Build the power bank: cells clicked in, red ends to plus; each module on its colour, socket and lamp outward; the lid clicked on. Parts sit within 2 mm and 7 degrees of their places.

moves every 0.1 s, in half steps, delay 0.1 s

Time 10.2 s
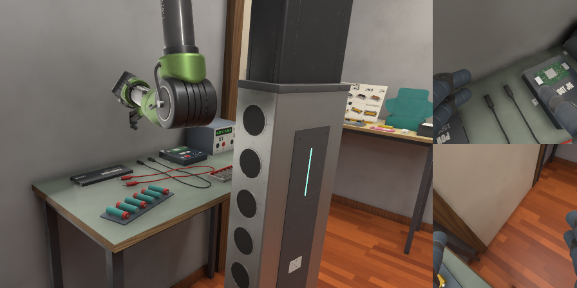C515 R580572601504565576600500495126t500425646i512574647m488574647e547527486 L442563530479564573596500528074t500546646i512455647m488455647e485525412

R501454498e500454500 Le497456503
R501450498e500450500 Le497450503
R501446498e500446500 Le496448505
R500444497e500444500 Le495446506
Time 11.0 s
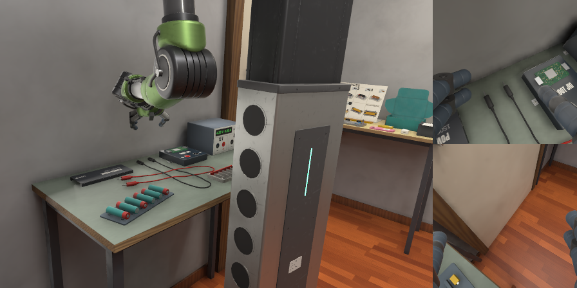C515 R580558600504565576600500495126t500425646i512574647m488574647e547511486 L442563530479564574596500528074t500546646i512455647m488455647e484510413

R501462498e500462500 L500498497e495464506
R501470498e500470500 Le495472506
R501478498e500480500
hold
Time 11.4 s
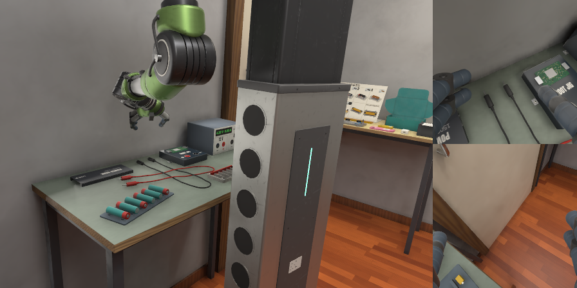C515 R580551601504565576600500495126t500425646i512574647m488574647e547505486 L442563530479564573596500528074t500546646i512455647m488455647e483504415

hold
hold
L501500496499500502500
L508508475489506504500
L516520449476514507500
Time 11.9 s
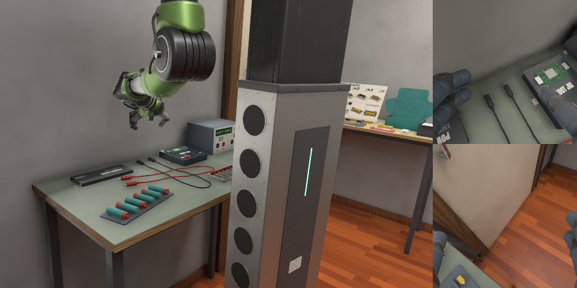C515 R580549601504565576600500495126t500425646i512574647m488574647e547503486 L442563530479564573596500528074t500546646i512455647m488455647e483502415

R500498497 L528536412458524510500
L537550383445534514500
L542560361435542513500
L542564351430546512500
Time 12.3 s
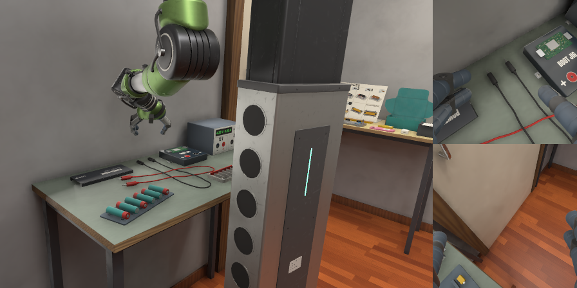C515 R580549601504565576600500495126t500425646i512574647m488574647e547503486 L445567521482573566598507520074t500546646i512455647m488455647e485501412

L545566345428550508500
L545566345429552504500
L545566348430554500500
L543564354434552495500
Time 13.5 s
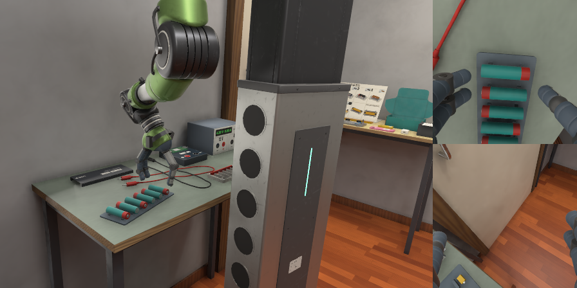C515 R580549600504565576600500495126t500425646i512574647m488574647e547503486 L461590470500600501588500453074t500546646i512455647m488455647e485501409

hold
hold
L505518507
L507534514503498500500
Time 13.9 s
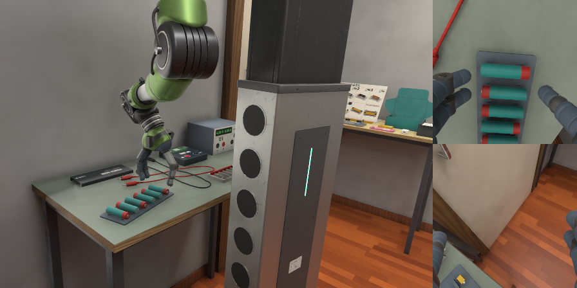C515 R580549600504565576600500495126t500425646i512574647m488574647e547503486 L461590470500600499589500454074t500546646i512455647m488455647e484501409

L507544514
L504542508
L500530503
hold
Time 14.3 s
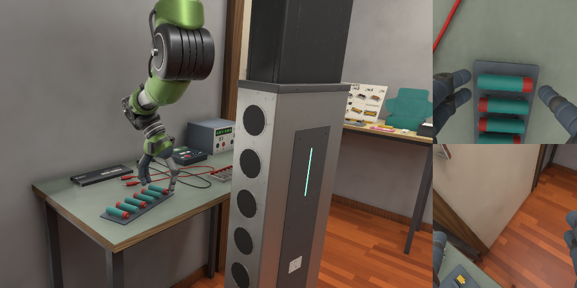C515 R580549600504565576600500495126t500425646i512574647m488574647e547503486 L461596472500600500589500454074t500546646i512455647m488455647e482502411

L501506498
hold
hold
hold
Lt500496500i500504500m500504500
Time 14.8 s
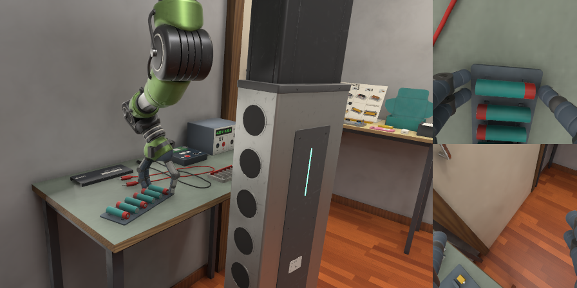C515 R580549600504565576600500495126t500425646i512574647m488574647e547503486 L461598472500600501589500454074t500546646i512455647m488455647e482502412

hold
Lt500495500i500504500m500504500
Lt500495500i500505500m500505500
Lt500495500i500505500m500505500
Lt500495500i500505500m500505500
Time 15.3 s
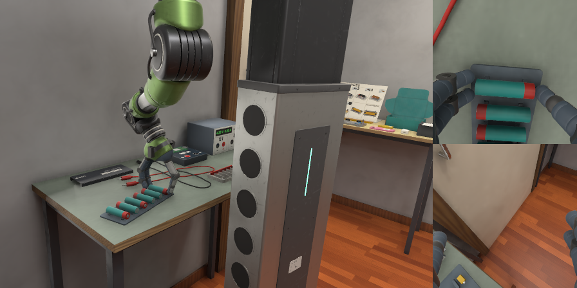C515 R580549600504565576600500495126t500425646i512574647m488574647e547503486 L461598472500600501589500454065t500541646i512459647m488459647e482502412

Lt500498499i500501499m500501499
Lt500495499i500503499m500504499
Lt500491499i500505499m500506499
Lm500507499
Lt500490499i500507499m500508499
Li500508499m500509499
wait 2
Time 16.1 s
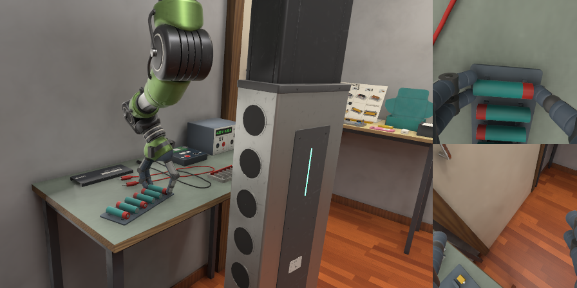C515 R580549600504565576600500495126t500425646i512574647m488574647e547503486 L461598472500600501589500454059t500538645i512462646m488461646e482502412

L502476501500504500500
L506456505500510500500
L514450517502530501500
L527462533503554503500
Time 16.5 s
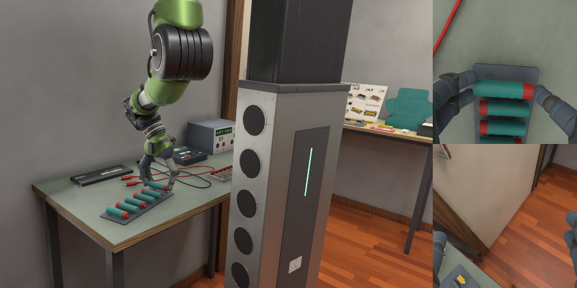C515 R580549600504565576600500495126t500425646i512574647m488574647e547503486 L462594472500600501588500452059t500538645i512462646m488461646e482502411

L542476556507586504500
L556486574513612506500
L565490585521632507500
L570490591524640509500
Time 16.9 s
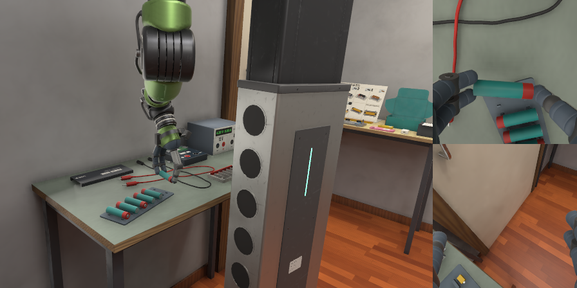C515 R580549600504565576600500495126t500425646i512574647m488574647e547503486 L468590481499600506557505418059t500538645i512462646m488461646e475503412

L574490592527644512500
L574490592526646516500
L574492592523646519500
L575490595518646522500
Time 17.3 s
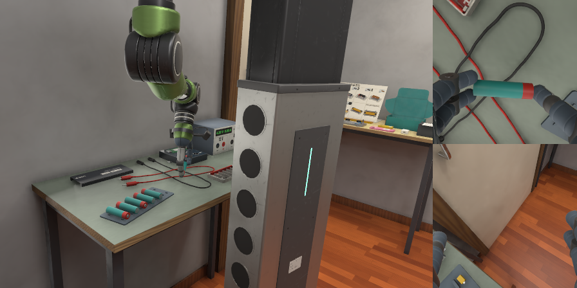C515 R580549601504565576600500495126t500425646i512574647m488574647e547503486 L478589494501598518492518402059t500538645i512462646m488461646e468504420

L576490596508646525500
L576490596501646527500
L575490598493646528500
L575490598487646528500
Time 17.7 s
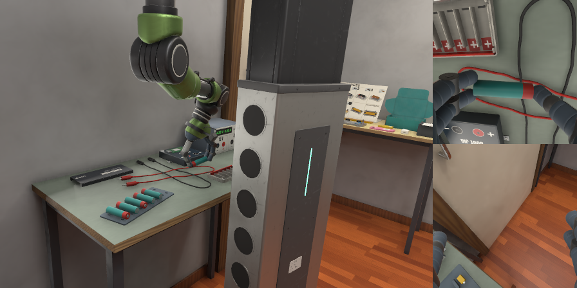C515 R580549600504565576600500495126t500425646i512574647m488574647e547503486 L491588512506598521416517448059t500538645i512462646m488461646e469505432

L573488597483646527500
L572488595480646525500
L570488594482644522500
L566490590484638516500
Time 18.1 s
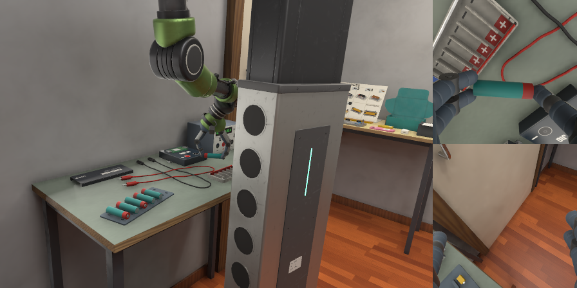C515 R580549601504565576600500495126t500425646i512574647m488574647e547503486 L503586527504600507403502523059t500538645i512462646m488461646e476504446

L554492576488618511500
L541492557495592506500
L526494534497558503500
hold
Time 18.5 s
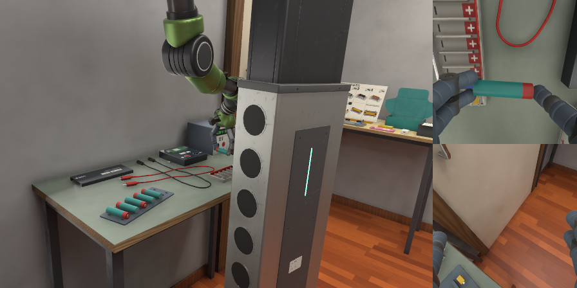C515 R580549601504565576600500495126t500425646i512574647m488574647e547503486 L511585538500600499431500572059t500538645i512462646m488461646e482502455

hold
hold
L500500497501500498500
hold
hold
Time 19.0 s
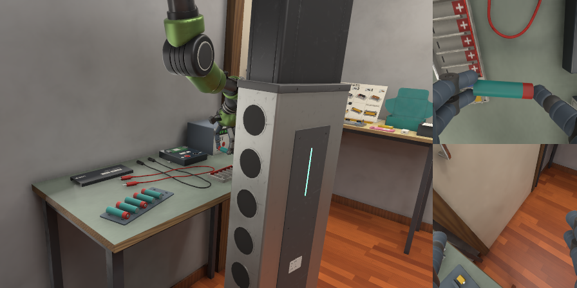C515 R580549601504565576600500495126t500425646i512574647m488574647e547503486 L513585541499600499441500581059t500538645i512462646m488461646e482502456

B499499501
B493495509
L500498497 B481486522
B469475537
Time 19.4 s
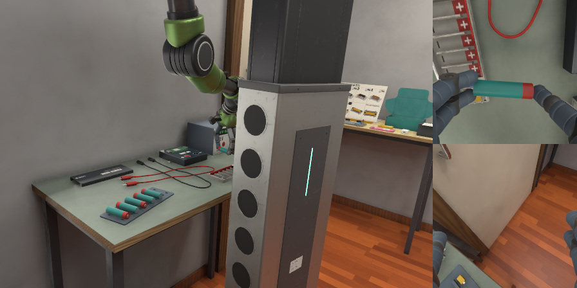C515 R580549601503565576600499496126t500425646i512574647m488574647e548503486 L513585540500600499440501580059t500538645i512462646m488461646e483502455

B461468547
B458466550
B461469546
B469475537
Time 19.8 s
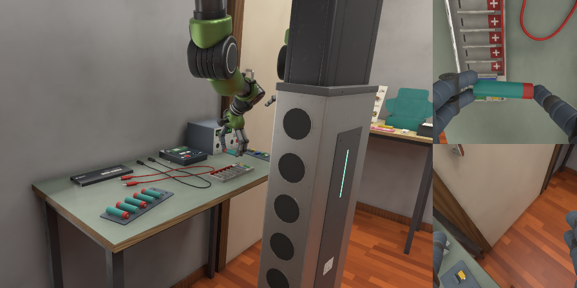C515 R580549601494564576600500508126t500425646i512574647m488574647e562503484 L521585533500600500431500572059t500538645i512462646m488461646e502502445

B482486523
hold
hold
hold
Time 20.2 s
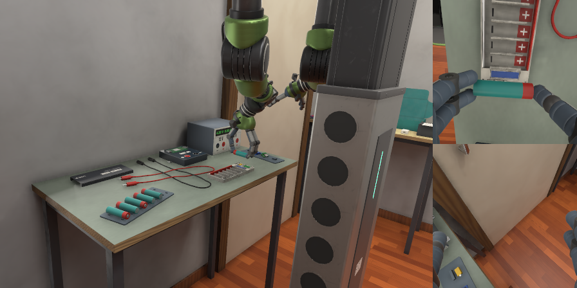C515 R581549603488564575599500516126t500425646i512574647m488574647e571503484 L527585530499600499426500567059t500538645i512462646m488461646e513502441

hold
hold
hold
hold
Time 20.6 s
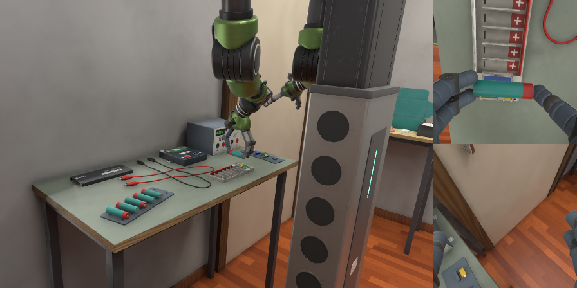C515 R578549603488565575599499516126t500425646i512574647m488574647e570503484 L524585530500600499426501567059t500538645i512462646m488461646e513502441

hold
hold
hold
hold
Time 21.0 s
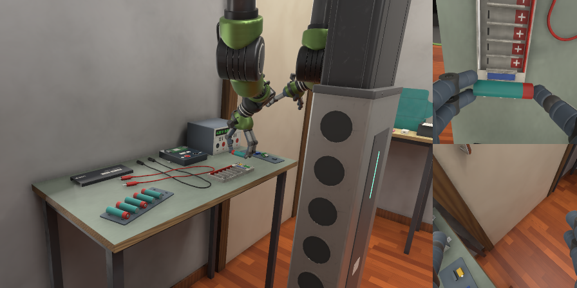C515 R580549603488565575599500516126t500425646i512574647m488574647e570503484 L526585530500600499426500567059t500538645i512462646m488461646e513502441

hold
hold
L500514490
L497528484
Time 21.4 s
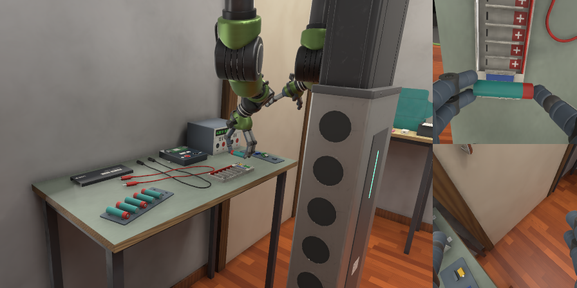C515 R579549603488565575599500516126t500425646i512574647m488574647e570503484 L525585530500600499426500567059t500538645i512462646m488461646e513502441

L495540478
L495540478
L497528484
hold
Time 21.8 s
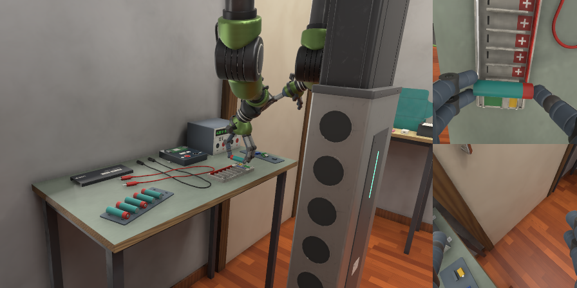C515 R579549603488565575599500516126t500425646i512574647m488574647e570503484 L525589529500600499426500567059t500538645i512462646m488461646e513502440

L499504496
hold
hold
hold
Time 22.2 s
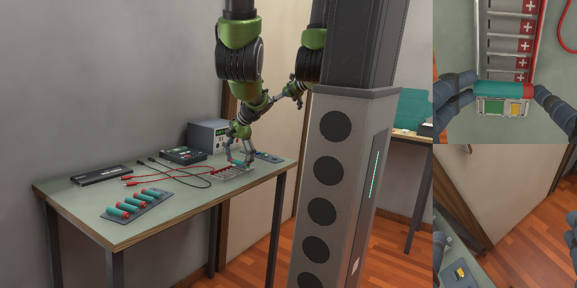C515 R579549603488565575599500516126t500425646i512574647m488574647e570503484 L524592527500600499426500567059t500538645i512462646m488461646e513502440

hold
hold
L500498497
L501498494
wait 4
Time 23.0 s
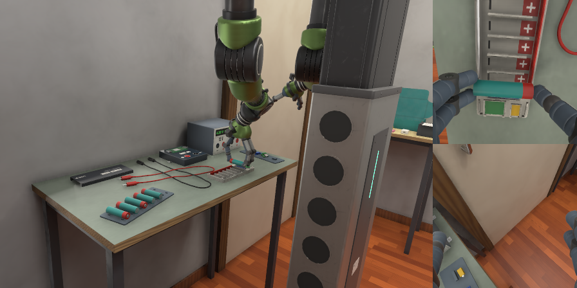C515 R579549603488565575599500516126t500425646i512574647m488574647e570503484 L524592527500600499426500567059t500538645i512462646m488461646e513502440

L500508500500498500500
L498518501
L498526501
L499526498
hold
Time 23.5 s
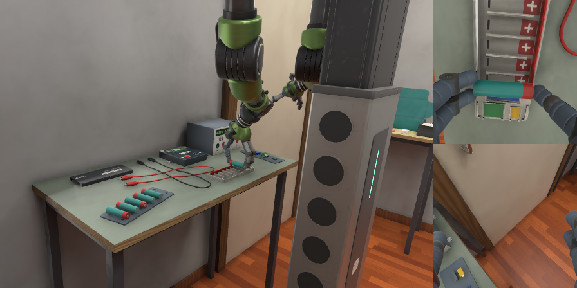C515 R579549603488565575599500516126t500425646i512574647m488574647e570503484 L524594527500600499425500566059t500538645i512462646m488461646e513502442

L500508497
hold
hold
hold
Lt500495499i500503500m500504500
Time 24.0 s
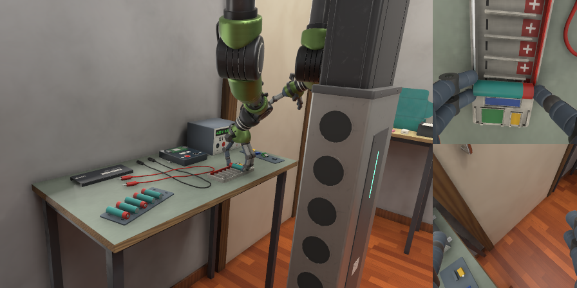C515 R579549603488565575599500516126t500425646i512574647m488574647e570503484 L524596527500600499425501566059t500538645i512463646m488461646e513502443

Lt500499500i500500501m500500501
Lt500502500i500498500m500498500
Lt500503500i500497500m500497500
Lt500504500i500496500m500496500
Lt500505500i500495500m500496500
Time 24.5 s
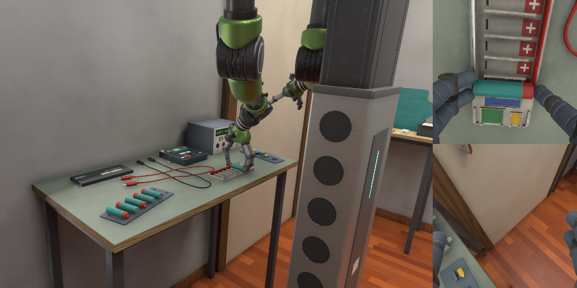C515 R579549603488565575599500516126t500425646i512574647m488574647e570503484 L524597527500600499425501566063t500540645i512461646m488459647e513502443

Li500495500m500498500
Li500497500
L502488496i500499500
L507470492
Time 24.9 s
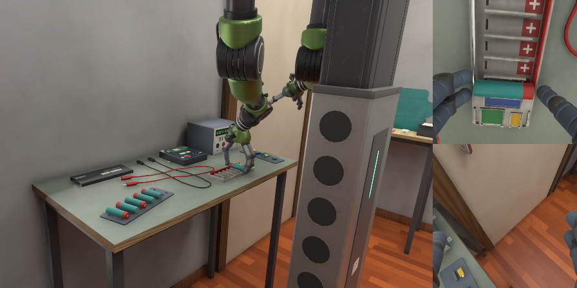C515 R579549603488565575599500516126t500425646i512574647m488574647e570503484 L524597527500600499425500566071t500545645i512456646m488456647e513502443

L521462481
L540468463
L548486454503498500500
L546504458
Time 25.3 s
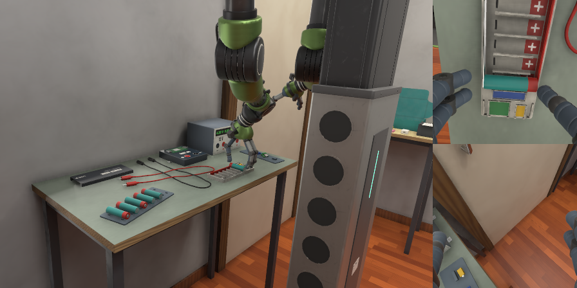C515 R579549603488565575599500516126t500425646i512574647m488574647e570503484 L526593526500600499425500566072t500545645i512456646m488456647e513503439

L532518469
L519526482
L508530491499500498500
L503534495
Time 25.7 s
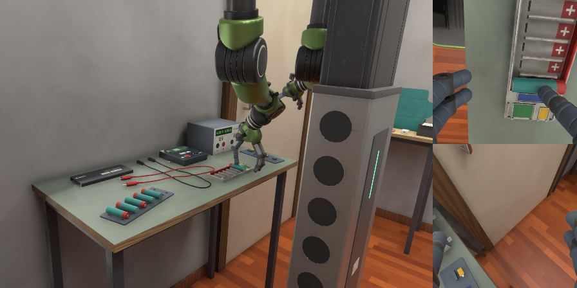C515 R579549603488565575599500516126t500425646i512574647m488574647e570503484 L533594520499600501425499566073t500546645i512456646m488456647e514503436

L500532497
L501530494t500498501
hold
hold
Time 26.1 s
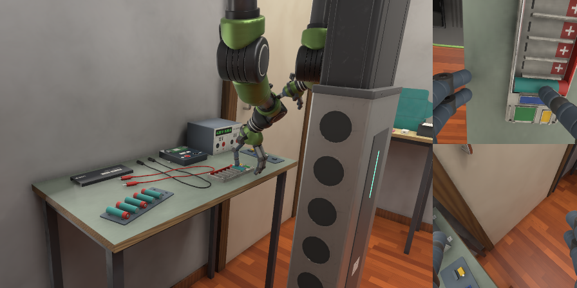C515 R579549602488564576599500516126t500425646i512574647m488574647e570503484 L533595520498600503424496565073t500546644i512456646m488456647e515503437

Lt500497502
hold
Lt500496503
L498510494t500498503i500499500m500499500
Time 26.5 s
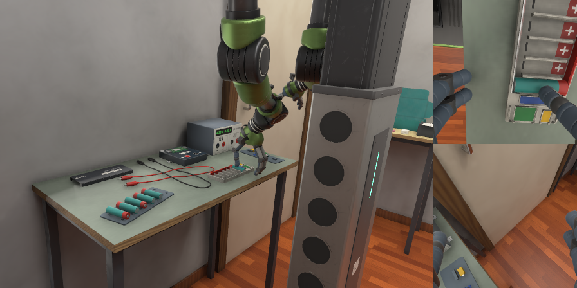C515 R579549602488564576599500516126t500425646i512574647m488574647e570503484 L533596520496600504424495565073t500546644i512456646m488456647e515503437

L494486492
L475472479495500491500
L446468459501496492500t500497501
L419470437512494493500t500499499
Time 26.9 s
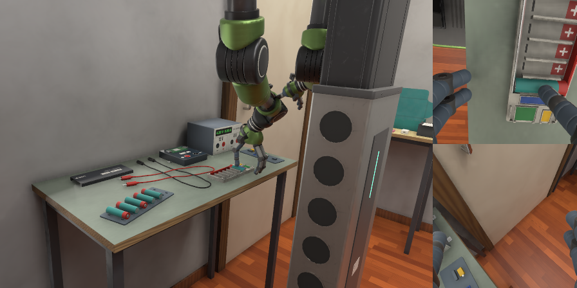C515 R579549603488565575599500516126t500425646i512574647m488574647e570504484 L533594519498600502424497565073t500546647i512455646m488455647e513504435

L399480419525492496500t500501499
L385486405534490498500
L375488398544488501500t500502499
L368490393542488505500
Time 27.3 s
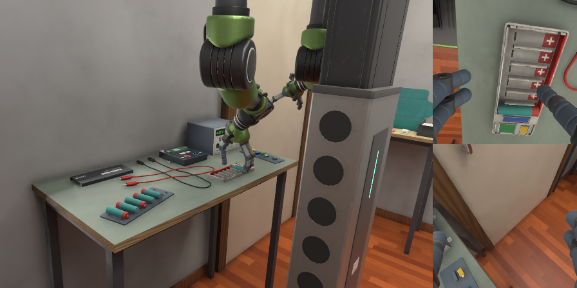C515 R579549603488565575599500516126t500425646i512574647m488574647e570503484 L519591509501599512422493562073t500545646i512455646m488455647e504505415

L364490391533486509500
L366492394517486512500
L371496401499486511500
L375502405479488506500
